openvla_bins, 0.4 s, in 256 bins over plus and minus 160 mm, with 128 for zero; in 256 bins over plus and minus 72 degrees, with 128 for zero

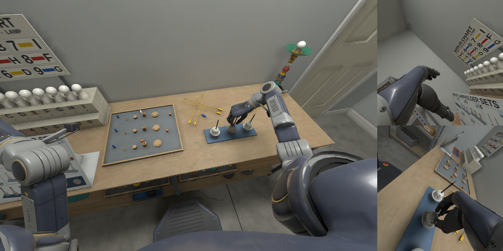R 263 -14 759, 0 59 81, -100 8 -6, 13, tips 15 32 124, 24 61 125, 6 61 125, -10 40 66, -22 39 60. L -521 31 372, -76 21 61, 54 74 41, 96, tips 15 12 123, 21 -106 124, 4 -106 125, -13 -107 122, -28 -104 102. Base. Head -11 54. Camera 711, 0 -59 -81

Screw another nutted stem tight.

128 128 128 128 128 128 20 128 132 128 128 125 128 128 124 128 128 128 128 128 128 128 128 128 127 128 128 128 255 128 128 128 128 128 128 128 128 128 128 128 128 128 128 128 128 128 128 128 128
